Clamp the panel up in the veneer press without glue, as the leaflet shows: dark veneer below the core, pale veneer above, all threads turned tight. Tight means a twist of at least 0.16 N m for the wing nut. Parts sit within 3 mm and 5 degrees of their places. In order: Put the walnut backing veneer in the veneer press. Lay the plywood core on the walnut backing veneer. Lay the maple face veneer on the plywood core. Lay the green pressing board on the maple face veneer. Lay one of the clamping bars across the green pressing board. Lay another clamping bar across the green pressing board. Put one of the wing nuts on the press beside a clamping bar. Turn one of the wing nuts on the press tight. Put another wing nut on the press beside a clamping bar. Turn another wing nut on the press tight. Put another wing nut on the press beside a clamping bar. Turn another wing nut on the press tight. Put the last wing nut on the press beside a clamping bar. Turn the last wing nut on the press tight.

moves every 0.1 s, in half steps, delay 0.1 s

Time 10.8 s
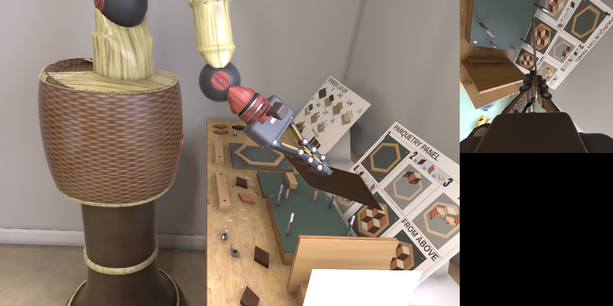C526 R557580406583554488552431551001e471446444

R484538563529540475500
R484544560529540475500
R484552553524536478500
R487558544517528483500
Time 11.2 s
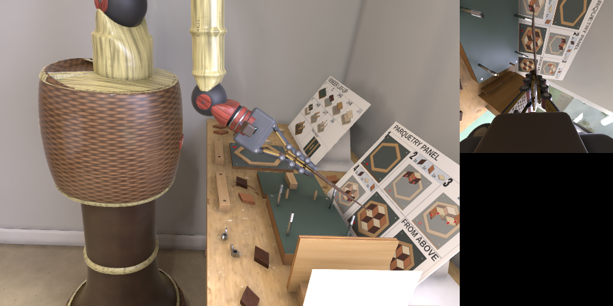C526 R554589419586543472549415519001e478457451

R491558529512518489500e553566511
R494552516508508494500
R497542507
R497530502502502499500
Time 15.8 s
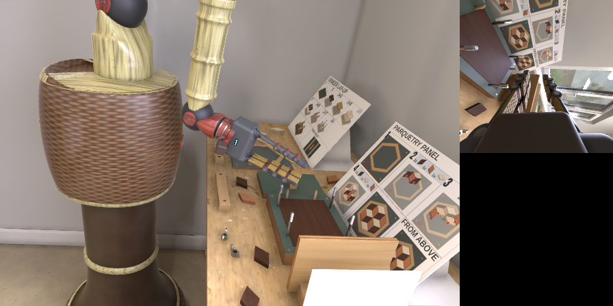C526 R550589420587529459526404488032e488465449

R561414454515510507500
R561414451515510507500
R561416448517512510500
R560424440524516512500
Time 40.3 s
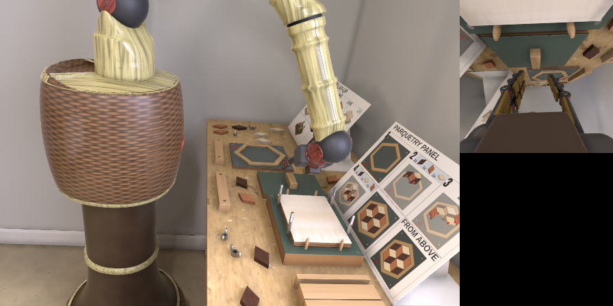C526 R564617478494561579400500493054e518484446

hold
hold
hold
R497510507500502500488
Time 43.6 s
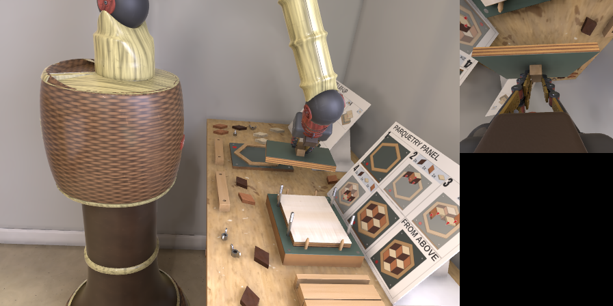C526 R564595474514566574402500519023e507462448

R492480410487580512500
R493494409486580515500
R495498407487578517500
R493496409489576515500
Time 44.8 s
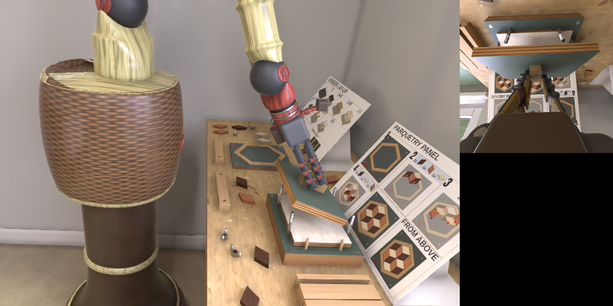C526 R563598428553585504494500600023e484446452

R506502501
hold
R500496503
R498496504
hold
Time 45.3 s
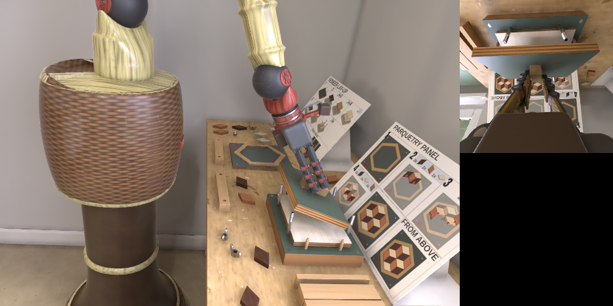C526 R564600428553585503494500600023e485448451

hold
hold
R502502503
R507510503
R512518503
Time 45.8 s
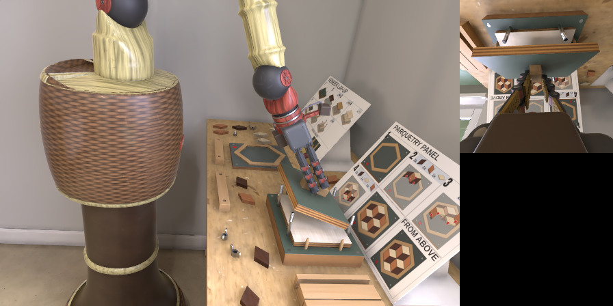C526 R564600428553585503494500600023e485449451

R515520504
R514520505
R511516505500500497500
R505514504501500492500
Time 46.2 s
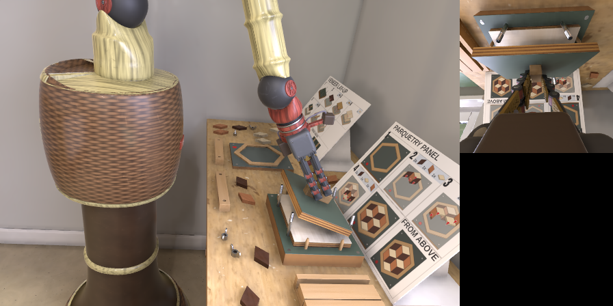C526 R568606428553585504494500600023e489454451

R498516501501500487500
R491514501500500480500
R491512501500500476500
R490512503501500474500
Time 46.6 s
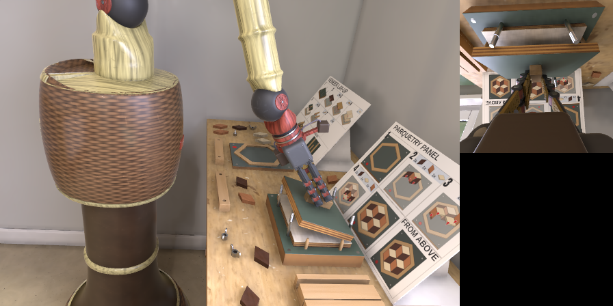C526 R568610428560580504493500600023e486461451

R491512501502500476500e492542486
R491514501502500479500
R492514503502500482500e508534480
R492508503501500484500e510526480
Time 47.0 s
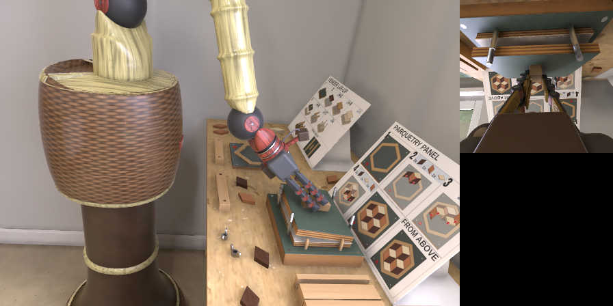C526 R566613428574567505494500600023e482470449

R492506503500500490500e511518485
hold
hold
hold
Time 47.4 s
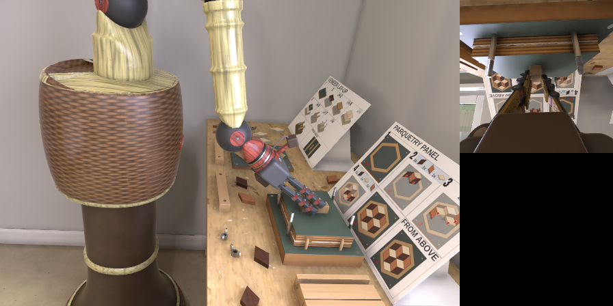C526 R565615428579561505494500600023e483474446

R497498502501500502517
R497498502
hold
hold
hold
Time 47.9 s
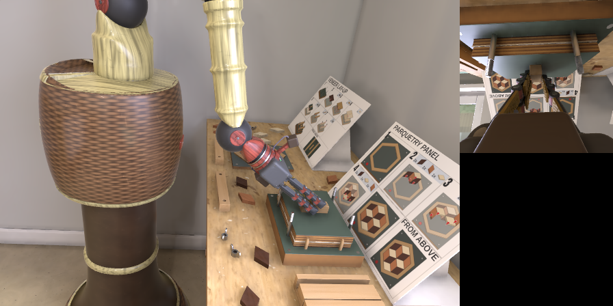C526 R565615428579561505494500600026e483474446

hold
hold
hold
R494486502
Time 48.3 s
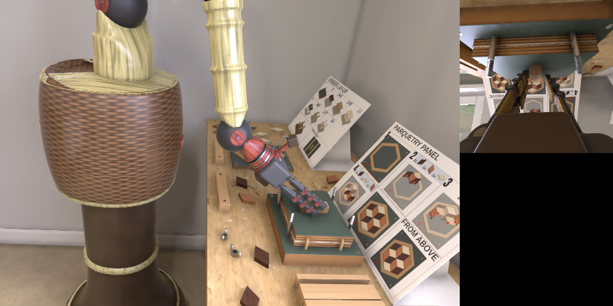C526 R565615428579561505494500600040e483474445

R488466501
R479440505499498498500
R467422516500492500500
R456432539500482500500
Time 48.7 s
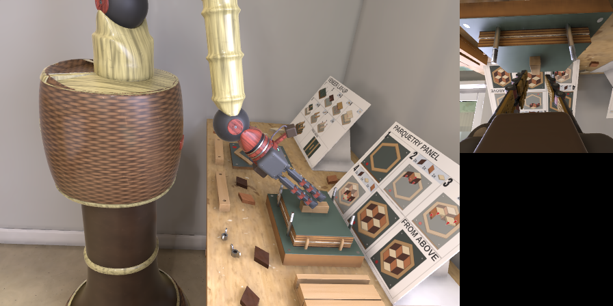C526 R562607429579561505493500600040e480468447

R450466568500470500500
R448498592500462500500
R448512599501458502500
R448512599503456500500
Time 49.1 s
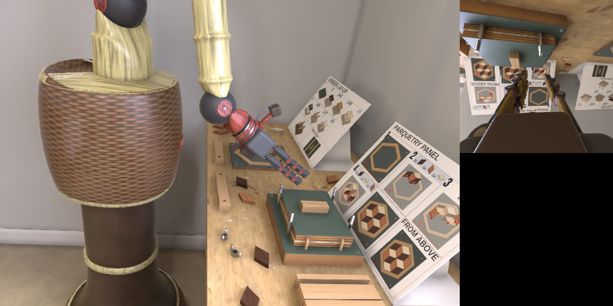C526 R552601443576561522472501596040e474460449

R445512599502456499500
R442512598500456500500
R442512598500456500500
R445514599501456502500
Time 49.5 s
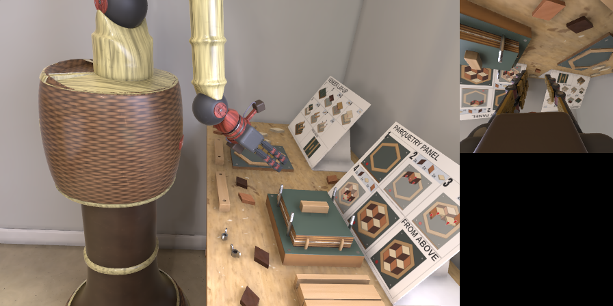C526 R541604463566562544444501583040e475460449

R445514599503456500500
R444514600503456500500
R442512598500456500500
R442512598500456500500
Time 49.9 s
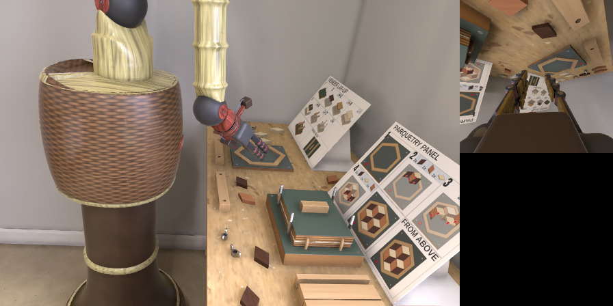C526 R530607484549562562422500562040e479462451

R442512598500456500500
R442512598501456502500
R444512597501456502500
R444512594503458500500e546516543
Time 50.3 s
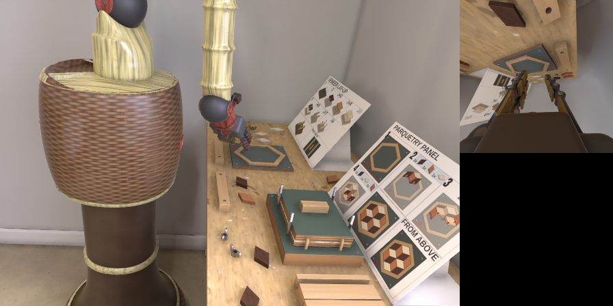C526 R518610504527562573406500535040e485464458

R445512591502458499500e543516550
R450512585500462500500e535516556
R453516578500466500500
R462524564502472499500
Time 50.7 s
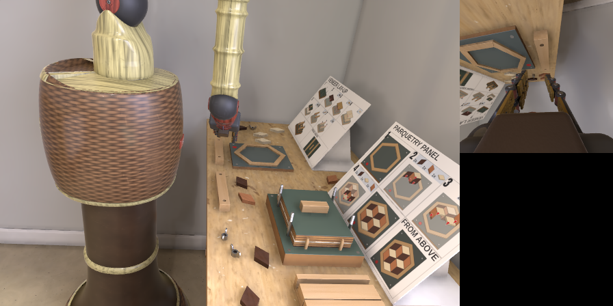C526 R508613523506562578400500507040e492466469

R474534543502482499500
R486534525501490502500
R492530513
R495520506
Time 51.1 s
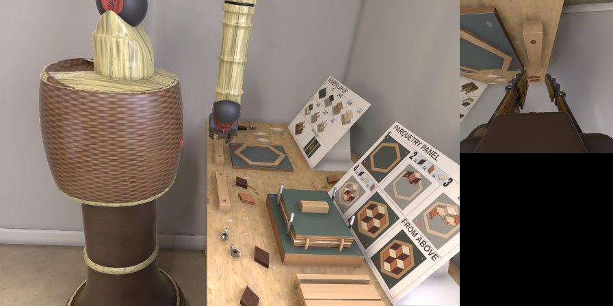C526 R504620531496562578400499495040e497473477

R497512502
R497504500
hold
R499498498
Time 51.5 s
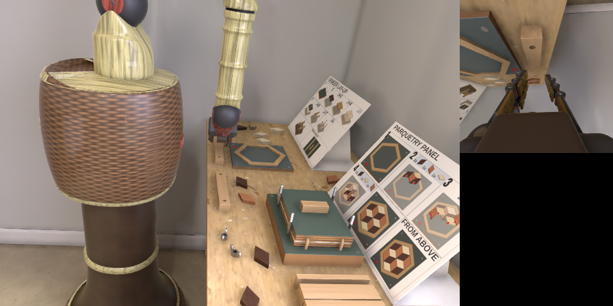C526 R503623532496562579400499495040e498476478

hold
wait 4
R498498497
R498498494
hold
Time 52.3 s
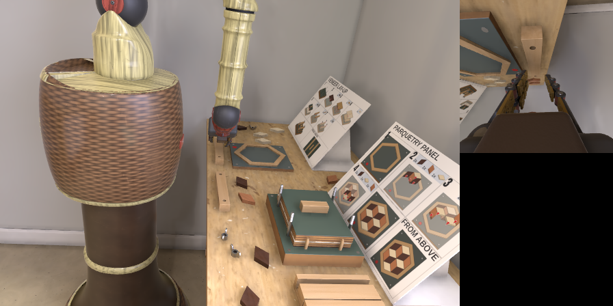C526 R503623532496562578400500495040e498476478

hold
hold
R500508503502500499500
R499518506
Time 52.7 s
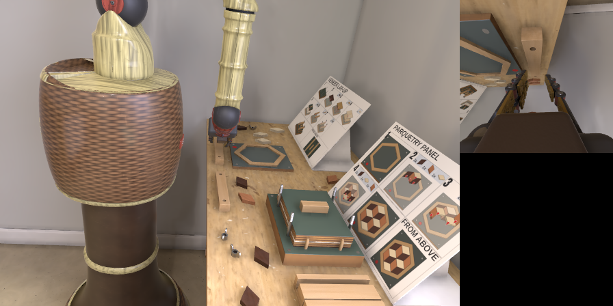C526 R504624532496562579400500495040e498476478

R498524504503502500500
R498524504e520530500
R497522502e526526501
R498520501e525522504
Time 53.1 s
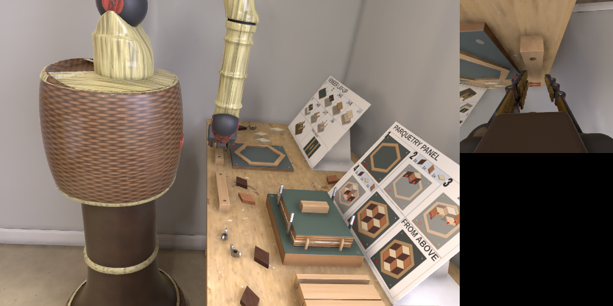C526 R504629533496561579400499496040e501482478

R498510501
hold
R499496498
R498496497499500498460
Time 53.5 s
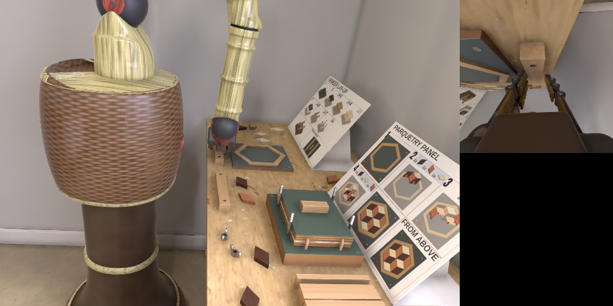C526 R504632534496561579400500496040e504485478

hold
hold
R497498500
hold
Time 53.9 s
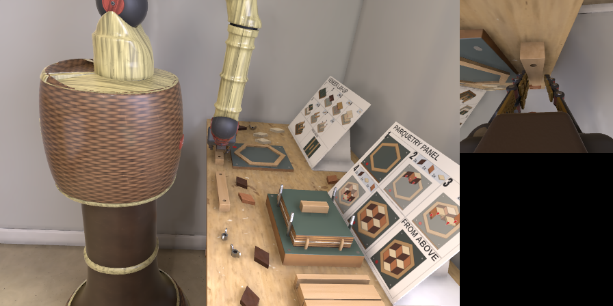C526 R504632533497561579400500496034e504485478

hold
hold
hold
hold
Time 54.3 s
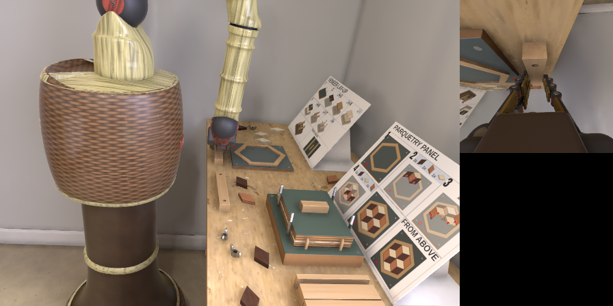C526 R504632533497561579400500496029e504485479

hold
R497474500
R499448496
R510426483500506500500
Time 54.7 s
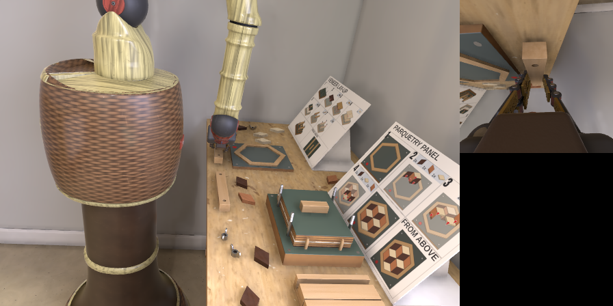C526 R504629533497561579400500496029e503483479

R520422466503516500500
R537438442503528500500
R552462421503538500500
R561476410501544502500
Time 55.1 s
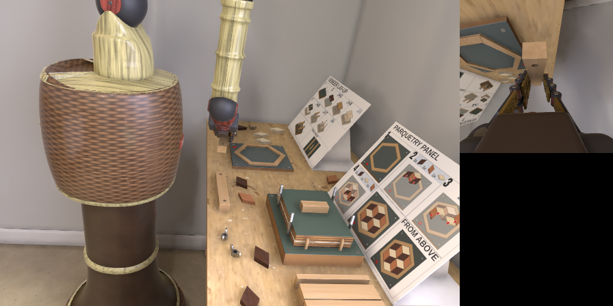C526 R509615525509561579401501511029e497469473

R561480410500544500500
R561480410500544500500
R558480409500546500500
R558480409498546501500
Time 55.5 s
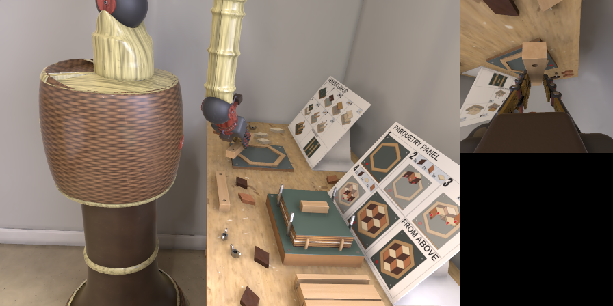C526 R522611506533561572409500542029e491466460

R559480408498546501500
R562480408500546500500
R562480408499546498500
R561478407497546500500
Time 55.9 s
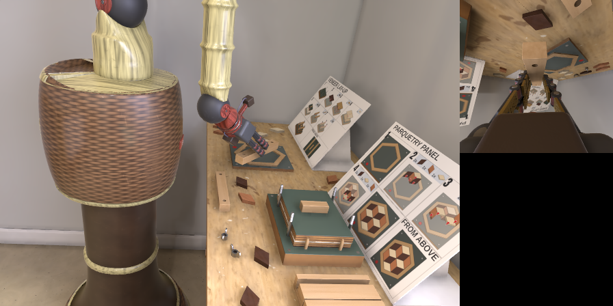C526 R535607487554561558428499569029e486462454

R559478408497546500500
R558478409499546498500
R557480412500546500500
R556480413500544500500
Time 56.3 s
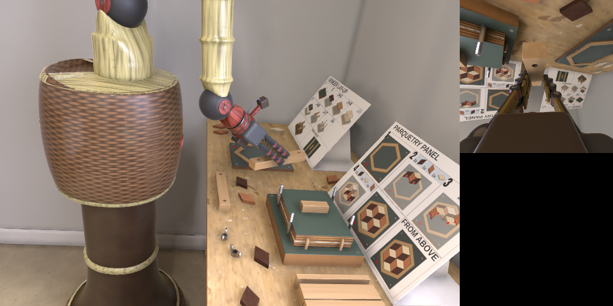C526 R548604468570561537453500588029e482459453

R552480418499542498500
R546482427499538498500
R539484438498532501500
R533490449498526501500
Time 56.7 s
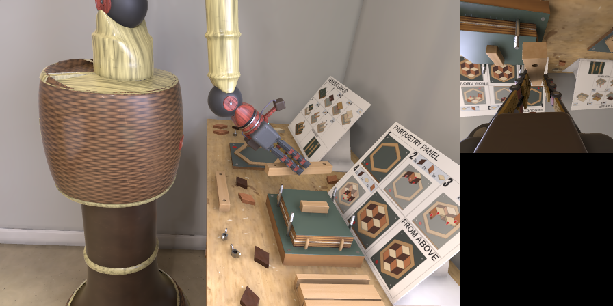C526 R558600451577561516480500598029e481457454

R525498460499522498500
R516508474499516498500
R507512485
R503510493500504500500
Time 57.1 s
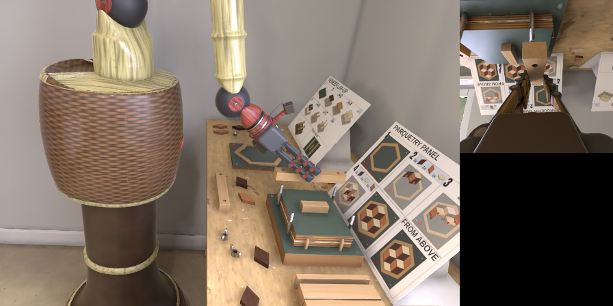C526 R563601444579561506493500600029e482458455

R499504498
R498500501
R498498501
hold
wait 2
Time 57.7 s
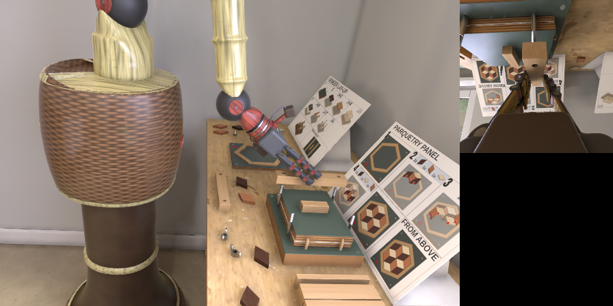C526 R564603443579562505494500600029e483460454

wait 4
R498496504
hold
hold
hold
R498498501
R500502500499500498500
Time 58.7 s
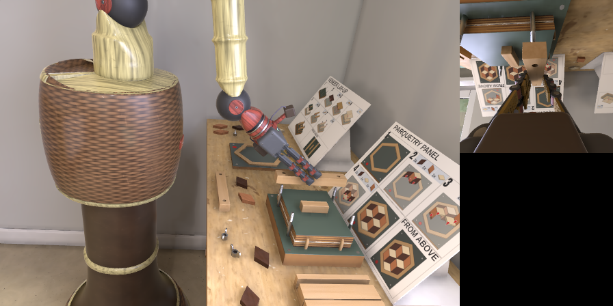C526 R564603443579562505494500600029e483460455

R500506500
R498508501
R497510502
R497512502
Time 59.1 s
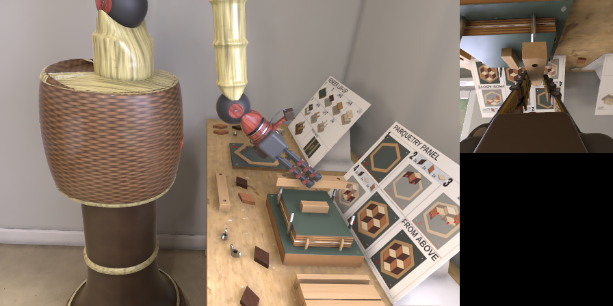C526 R564605443579561505494500600029e484462454

R499514498501500504500
R499518498503500508500
R502518499505500506500
R500516500
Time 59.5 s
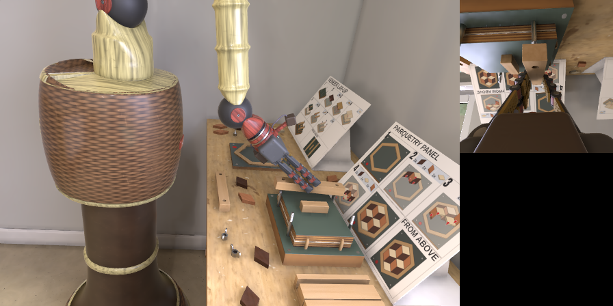C526 R564609443577564506493499600029e486464453

R498514501
R498510501
R500508503
R500506503
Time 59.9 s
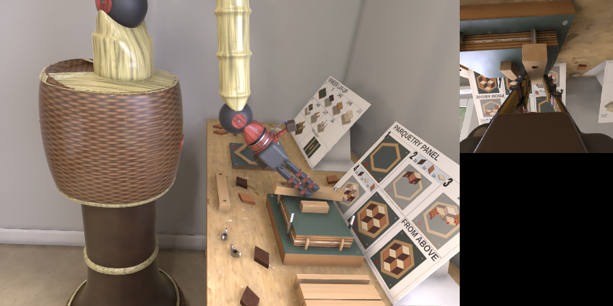C526 R564612443576564506493498600029e488467452

R500506503498500497500
R497504502495500494500
R497500502
hold
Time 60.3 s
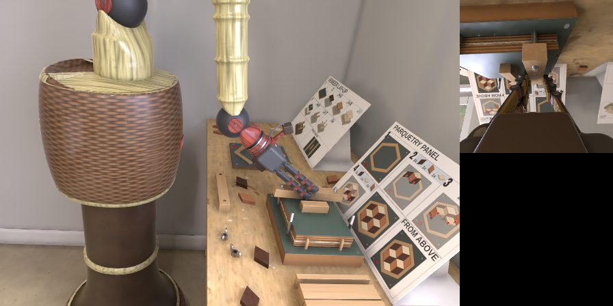C526 R564614443578562505493500600029e488469452

hold
R497500502499500496500
R496502501500500493517
R496502501
hold
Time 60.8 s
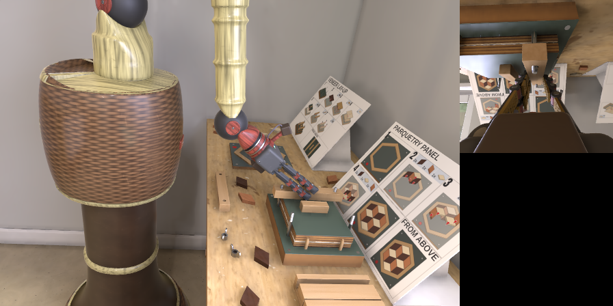C526 R564615443580560505493501600029e488471452

hold
hold
hold
hold
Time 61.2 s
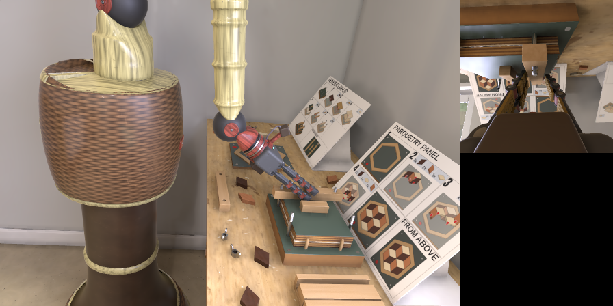C526 R564615443580560505493501600044e488472451

hold
R497492502
R491474501
R483450500499500498514
